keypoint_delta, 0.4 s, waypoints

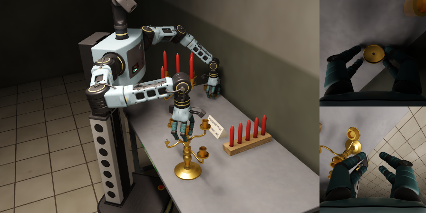R 42 738 1061, 0 100 0, -45 0 -89, 28, tips 19 -22 131, 19 22 131, -19 22 131, -19 -23 131. L 289 1049 1956, 0 100 0, 58 0 81, 50, tips 19 33 131, 19 -33 131, -19 -33 131, -19 33 131. Base. Camera 1828, -3 50 87, 100 7 0

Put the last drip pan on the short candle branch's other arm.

R500500500502500504498500496t500500500i500501500m500500500r500500500 L499505500503499504498500497t500501500i500500500m500500500r500500500 B500500500
